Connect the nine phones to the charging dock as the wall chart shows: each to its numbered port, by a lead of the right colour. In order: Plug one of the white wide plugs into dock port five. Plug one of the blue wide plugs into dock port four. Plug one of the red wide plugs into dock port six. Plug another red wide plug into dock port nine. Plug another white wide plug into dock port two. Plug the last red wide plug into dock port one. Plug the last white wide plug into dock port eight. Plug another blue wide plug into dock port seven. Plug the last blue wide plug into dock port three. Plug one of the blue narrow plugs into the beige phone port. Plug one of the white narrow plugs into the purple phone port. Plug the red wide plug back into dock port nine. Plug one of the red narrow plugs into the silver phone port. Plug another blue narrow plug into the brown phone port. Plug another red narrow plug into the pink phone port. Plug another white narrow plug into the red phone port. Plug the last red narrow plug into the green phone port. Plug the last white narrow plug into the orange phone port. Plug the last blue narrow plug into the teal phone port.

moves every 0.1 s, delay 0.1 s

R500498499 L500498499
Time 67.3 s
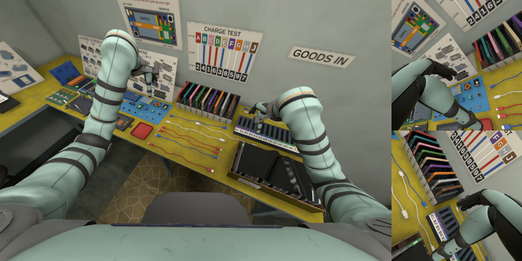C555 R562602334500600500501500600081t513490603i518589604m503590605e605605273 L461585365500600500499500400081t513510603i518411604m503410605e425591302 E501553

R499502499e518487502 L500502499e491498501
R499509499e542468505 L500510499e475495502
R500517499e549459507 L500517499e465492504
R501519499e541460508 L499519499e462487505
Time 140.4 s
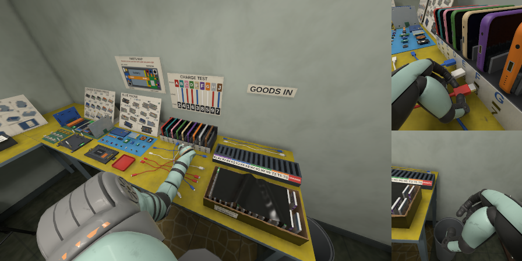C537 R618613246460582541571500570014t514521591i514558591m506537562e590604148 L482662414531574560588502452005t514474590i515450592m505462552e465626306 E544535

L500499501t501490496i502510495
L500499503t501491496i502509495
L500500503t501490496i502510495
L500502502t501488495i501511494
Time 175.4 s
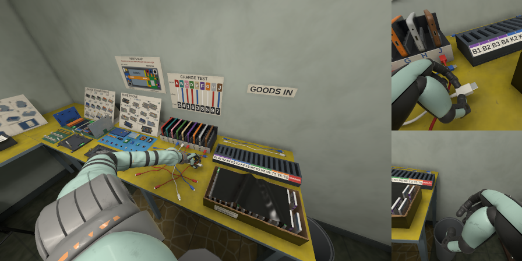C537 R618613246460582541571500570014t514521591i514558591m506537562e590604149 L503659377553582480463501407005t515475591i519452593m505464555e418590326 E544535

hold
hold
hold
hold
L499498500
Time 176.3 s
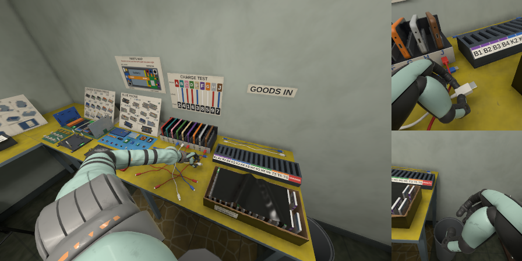C537 R618613246460582541571500570014t514521591i514558591m506537562e590604148 L502658377553582479463501407005t515475591i515452594m505463553e418588327 E544535

L501494499499500498500
L504486497498500495500t500490495
L506479496497500493500
L508475496497500492500
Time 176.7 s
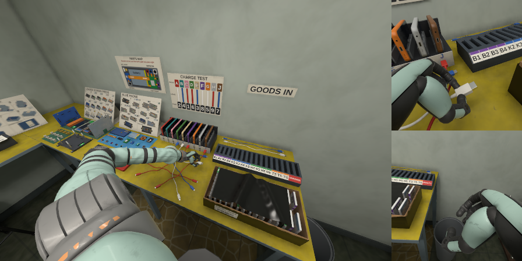C537 R618613246460582541571500570014t514521591i514558591m506537562e590604148 L504653377558578477464500407005t514475591i515452594m505463553e417584328 E544535

L508475496497500493500
L506476497497498493500
L506475495498496493500
L507471494498494493500i503514491
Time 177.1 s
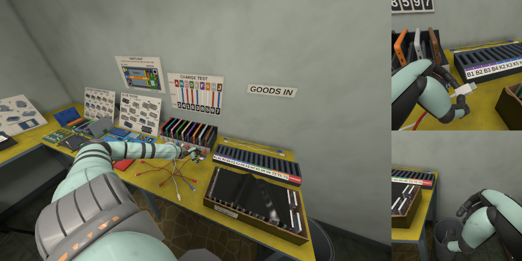C537 R618613246460582541571500570014t514521591i514558591m506537562e590604148 L507643375567570476466500406005t514475591i515452594m505463553e414581328 E544535

L507467495498491492500
L507464495498490491500t500488494i503515490
L506464496498490491500t501486493i504517489
L505465496498489491500t501484492i504518487
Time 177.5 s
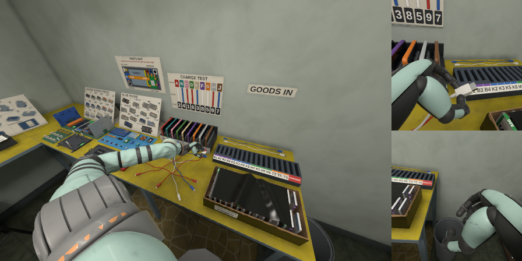C537 R618613246460582541571500570014t514521591i514558591m506537562e591604149 L511628374578561484480500402005t513475591i515452594m505463553e411591318 E544535

L503468497499486493500t502483491i504519486
L501472497500484497500t503481489i505521484
L500475498500482498500
L499475498500481498500
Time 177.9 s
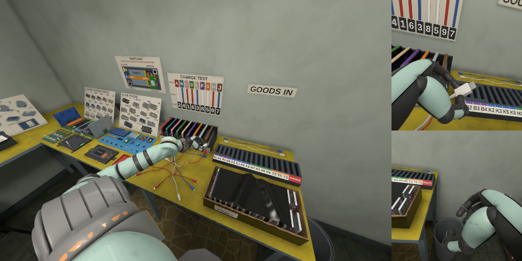C537 R618613246460582541571500570014t514521591i514558591m506537562e591604149 L512616374583556500500500400005t513475591i515453593m505463553e413602311 E544535

L499475498500481498500
L499476498501481499500
L500476498501481499500
L500476498501481499500
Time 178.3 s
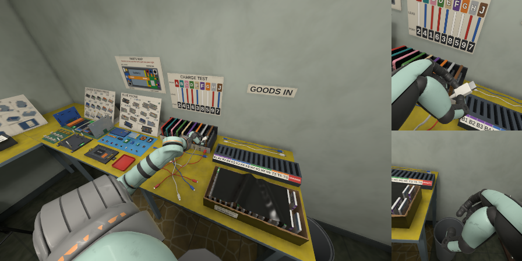C537 R618613246460582541572500570014t514521591i514558591m506537562e590604149 L511606374581554524529500404005t513475591i515453593m505463553e423614306 E544535

L500475498501482499500
L500475498500482499500
L501476498500482499500e545512508
L501476498501482499500e548508508
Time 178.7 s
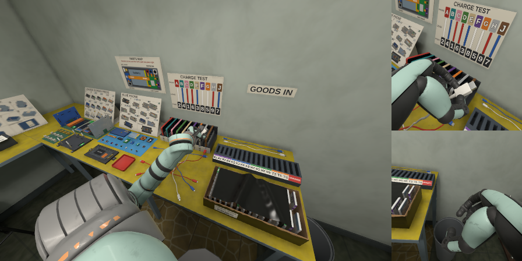C537 R618613246460582541572500570014t514521591i514558591m506537562e590604149 L510596374572552547555499416004t513475591i515453593m505463553e439622307 E544535

L501475498501482499500e552506507
L501475498501482500500e554502506
L502475499501482500500e553497506
L502475499501481500500e551493506
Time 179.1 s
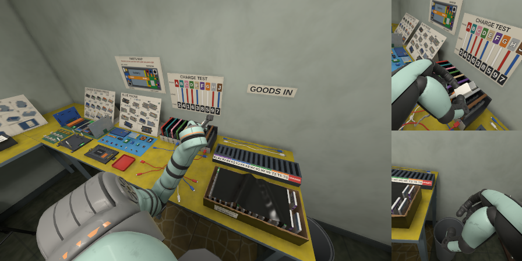C537 R618613246460582541572500570014t514521591i514558591m506537562e590604149 L509584374555550568578499438004t513475591i515453593m505463553e467624310 E544535

L501475499501481500500e552491503
L501475499502482500500e548489502
L500476499502482500500e540486505
L498476499501482500500e533483508
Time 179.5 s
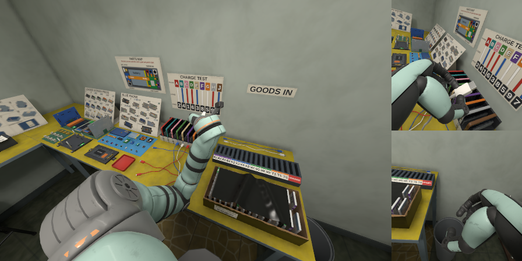C537 R618613246460582541572500570014t514521591i514558591m506537562e590604149 L508575374536548580591499459004t513475591i515453593m505463553e483621311 E544535

L492477497501482500500t502483490i504519486e529484506
L485478494502482500500t501487493i503515490m500499499e525486502
L480482492501482500500t501490495i503512492e520490500
L476486491501483500500t501488494i503514491e514492499
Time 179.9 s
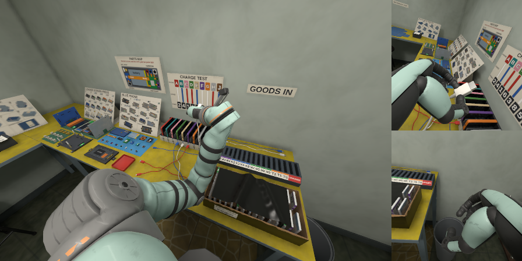C537 R618613246460582541572500570014t514521591i514558591m506537562e590604148 L503566373513547587599500485005t513475591i516453593m505462553e496614313 E544535

L474489490501483500500t502486493i504516490
L472490489501483500500t502484491i504517488
L467492488501483501500t502483490i504519486e502498502
L460495486500483501500t503481489i505520485e496500504
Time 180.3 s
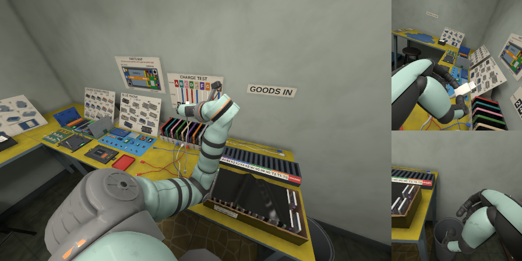C537 R618613246460582541572500570014t514521591i514558591m506537562e590604148 L491561368491546588599499511005t512475591i515453593m505462552e500611313 E544535

L457502488500485500500e486505505
L458512493500487500500e478512500
L462518499500490500500
L466520504500491500500
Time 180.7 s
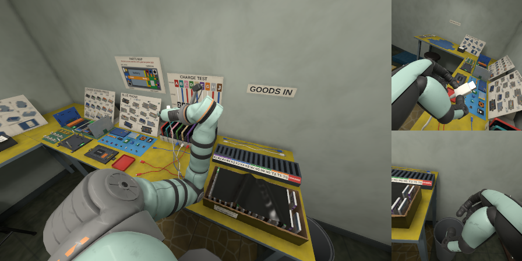C537 R618613246460582541571500570014t514521591i514558591m506537562e590604148 L471565364471546584594500533005t512475591i515453593m505462552e493615314 E544535

L468519509500492500500t503483490i504519487
L469517512500492500500t503482489i504519486
L472521516499494500500t503481489i504520485e478510497
L476529521498499499500i504520485e476512493
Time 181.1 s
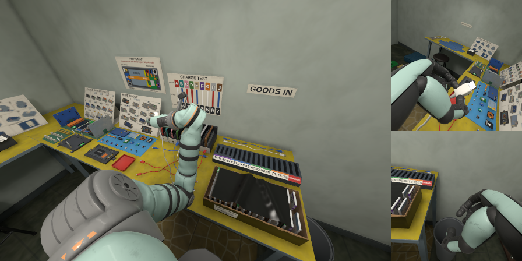C537 R618613246460582541571500570014t514521591i514558591m506537562e590604149 L459573368462546580590500543005t513475591i516453593m505462552e486619312 E544535

L480535527498503499500e477511490
L485537531497505499500e479509492
L488536534496506498500e480505496
L489534537496507498500e480502501
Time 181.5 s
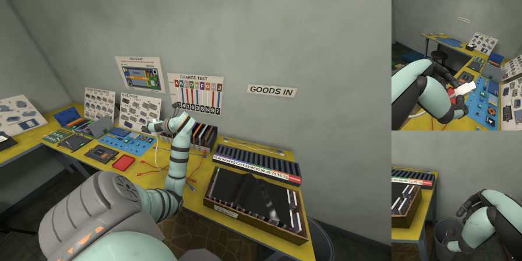C537 R618613246460582541571500570014t514521591i514558591m506537562e590604149 L451591383467550580592501538005t512475591i516453593m505462552e474624309 E544535

L489534536496508498500e479501502
L489534532494510498500e477502502
L489534528493513498500
L491534525492515498500
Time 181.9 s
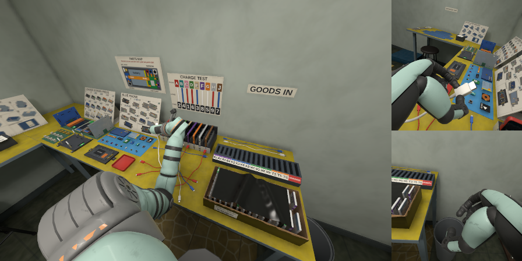C537 R618613246460582541571500570014t514521591i514558591m506537562e590604148 L447605396477557579596501528005t512475591i516453593m505462552e467624310 E544535

L492533523492515498500
L492533522492515499500e470497500
L492533520491516500500
L493533518491517500500
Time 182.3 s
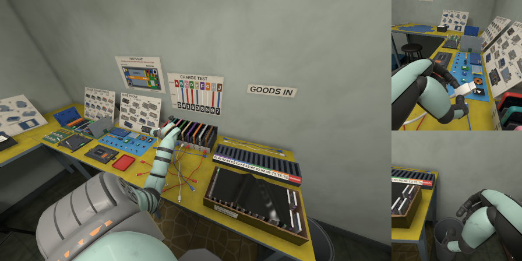C537 R618613246460582541571500570014t514521591i514558591m506537562e590604148 L444620406494566575600502507005t512475591i516453593m505462552e455624310 E544535

L493531516491517500500
L494529513491517501500
L495528512491517502500e473490503
L497527513491518502500e474488506
